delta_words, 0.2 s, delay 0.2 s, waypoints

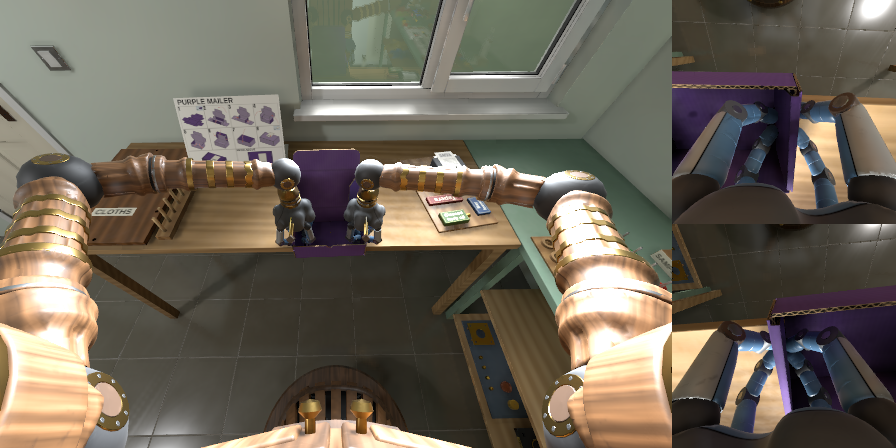R 91 723 508, 0 100 0, -66 0 75, 12, tips 0 -19 171, 13 1 170, 4 12 169, -12 -5 169. L -129 711 497, 1 100 1, -67 1 -74, 34, tips 0 31 175, 22 -3 175, 3 -22 175, -28 2 175. Base. Head 0 52. Camera 1563, 0 79 61, 100 0 0

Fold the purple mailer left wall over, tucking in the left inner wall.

R left 1 down 7 near 1 tipaway 0 close 12t500512493i480498486m494481487r516505489 L left 3 down 4 tipnear 1 close 23t500493497i486503492m497516492r514498493 B500500501 E499500
